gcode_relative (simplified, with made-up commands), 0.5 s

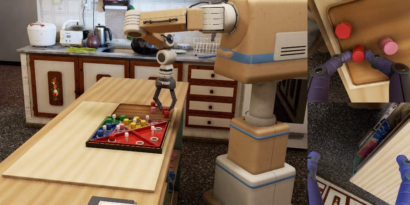R 400 -89 1172, 0 0 -100, 0 100 0, 126, tips 0 -74 146, 0 74 147. L 295 303 887, -1 0 -100, 73 69 -1, 18, tips 0 17 146, 0 -18 147. Base. Camera -1087 1093 1430, 84 -45 -31, -46 -89 3

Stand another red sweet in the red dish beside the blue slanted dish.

T2 G91 G1 X0.2 Y0.0 Z14.2 A0.0 B0.0 C0.0 S1.6
T2 M100 (thumb) 0.0 -5.5 -2.5
T2 M100 (index) 0.0 8.8 -3.4
